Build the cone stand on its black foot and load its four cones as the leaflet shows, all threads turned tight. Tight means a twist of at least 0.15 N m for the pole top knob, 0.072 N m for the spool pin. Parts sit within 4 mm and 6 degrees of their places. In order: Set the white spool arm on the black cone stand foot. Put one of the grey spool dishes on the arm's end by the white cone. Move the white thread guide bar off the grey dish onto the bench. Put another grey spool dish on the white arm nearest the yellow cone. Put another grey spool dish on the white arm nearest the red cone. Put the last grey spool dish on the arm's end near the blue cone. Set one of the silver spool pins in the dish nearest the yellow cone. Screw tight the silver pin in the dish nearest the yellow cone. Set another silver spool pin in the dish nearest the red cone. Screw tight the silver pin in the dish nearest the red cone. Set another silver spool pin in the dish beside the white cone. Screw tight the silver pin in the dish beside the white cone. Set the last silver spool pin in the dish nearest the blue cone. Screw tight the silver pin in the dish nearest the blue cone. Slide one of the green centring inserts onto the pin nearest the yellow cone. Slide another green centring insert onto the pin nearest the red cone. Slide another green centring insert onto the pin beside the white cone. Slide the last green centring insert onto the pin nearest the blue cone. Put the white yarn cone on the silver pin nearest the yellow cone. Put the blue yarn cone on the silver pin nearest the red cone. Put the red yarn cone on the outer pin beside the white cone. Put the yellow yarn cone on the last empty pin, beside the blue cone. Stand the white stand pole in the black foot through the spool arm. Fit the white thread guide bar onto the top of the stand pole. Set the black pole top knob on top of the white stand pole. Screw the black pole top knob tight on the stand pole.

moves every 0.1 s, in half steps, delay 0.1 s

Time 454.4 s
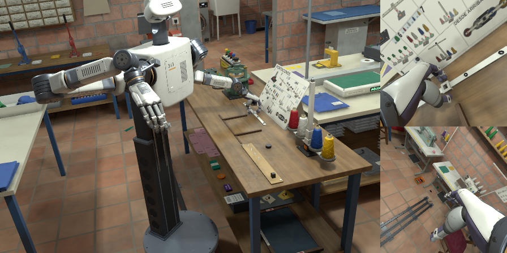C526 R457624523500600500558500419096t515488623i521606624m504606625r487607622l472604602e362597554 L580739776500600500402500480037t515480624i524427625m507428625r490459566l479461559e480662761

Lt500496500i500505500m500505500
Lt500497500i500505500m500505500
Lt500497500i500505500m500505500
Lt500496500i500505500m500506500
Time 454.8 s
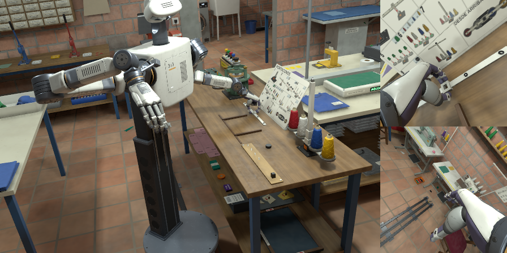C526 R457624523500600500558500419096t515488623i521606624m504606625r487607622l472604602e362597554 L580739776500600500402500480028t515476624i524433626m507433626r490459566l479461559e480662761

Lt500496500i500505500m500506500
Lt500501500i500506500m500501500
Lt501490497i499505498m499505497r500500499l500500499
Lt502478493i499509496m499510495r500500497l500500497
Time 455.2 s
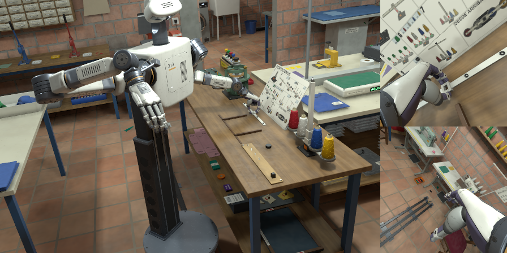C526 R457624523500600500558500419096t515488623i521606624m504606625r487607622l472604602e362597554 L580738776500600500402500480025t515476624i524437626m506436626r490459566l479461559e480662761

Lt503468489i498512495m499513494l501500497
L500492500r500500497
L500476500i498514496r500500497l501499498
L500464500m500514494l501500498
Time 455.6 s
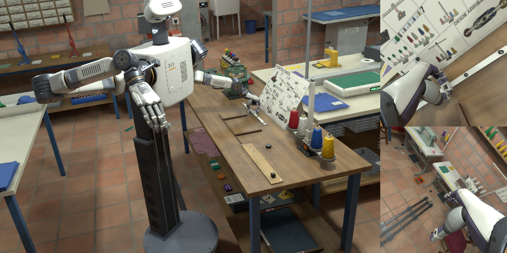C526 R457624523500600500558500419096t515488623i521606624m504606625r487607622l472604602e362597554 L580737776500600500402500480022t516473624i524436625m506436625r490459562l479461556e479661762

L500460500t502472490r500500497l500500498
L500468500i498514495l500500498
Lr500499497l500500498
hold
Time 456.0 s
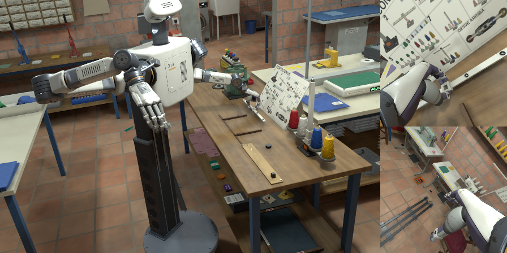C526 R457624523500600500558500419096t515488623i521606624m504606625r487607622l472604602e362597554 L580731776500600500402500480022t515474624i524437625m507436625r490459559l479460553e478659763

Lr500499498l500499498
hold
L500498500
R500492500e500492500 L500490500r500499499l500499499e500488502
R500476500e500476500 L500474500e500474502
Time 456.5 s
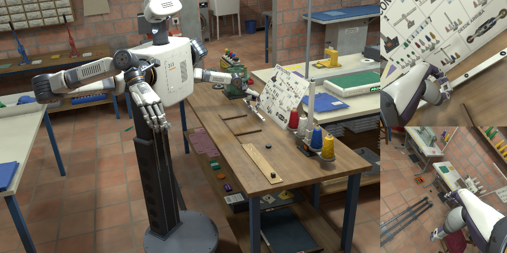C526 R457624523500600500558500419096t515488623i521606624m504606625r487607622l472604602e362596554 L580731776500600500402500480022t515474624i524437625m507436625r490459557l478459552e478658763

R500458500e500462500 L500456500e500458502
R500446500e502456498 L500444500e498452502
R500444500e503456495 L500444500e498450502
R500450498e502456498 L500452498e500454500
